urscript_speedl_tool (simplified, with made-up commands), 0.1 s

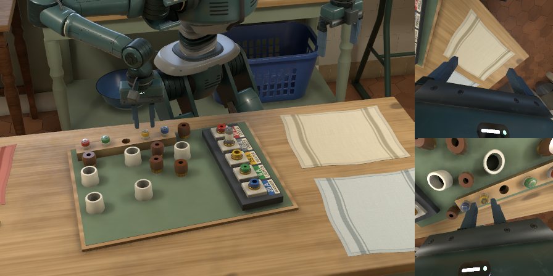R -188 943 1458, 0 100 1, -99 0 -11, 31. L 333 777 1565, 0 100 0, 81 0 59, 110. Base. Camera 1849, -1 56 83, 100 2 0

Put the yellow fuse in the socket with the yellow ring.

right: speedl(in_tool([0.000, 0.005, 0.083, 0.00, 0.00, 0.00]), a=5)
right: rq_move(184)
left: speedl(in_tool([0.000, 0.000, 0.000, 0.00, 0.00, 0.00]), a=5)
left: rq_move(0)
set_base([0.000, 0.000, 0.00])
